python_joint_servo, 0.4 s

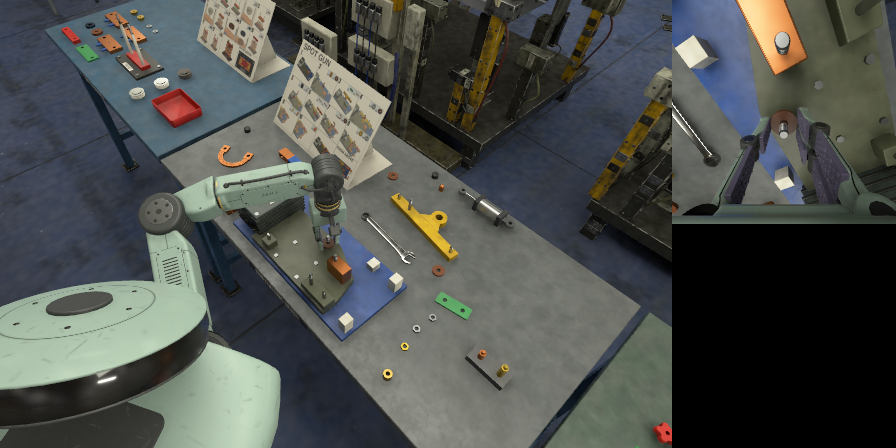R joints -44 105 81 105 -107 -95 -93, 694 -87 64, 0 0 -100, -51 86 0, 32. Torso joints 613. Base. Camera 39 -307 1005, 59 18 -79, 29 -96 0
arm.servo_j([-0.764, 1.826, 1.408, 1.824, -1.860, -1.664, -1.626])
arm.gripper.move(0.032)
torso.move(0.613)
base.move(0.000, 0.000, 0.000)

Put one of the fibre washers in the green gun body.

arm.servo_j([-0.767, 1.811, 1.421, 1.836, -1.842, -1.653, -1.629])
arm.gripper.move(0.021)
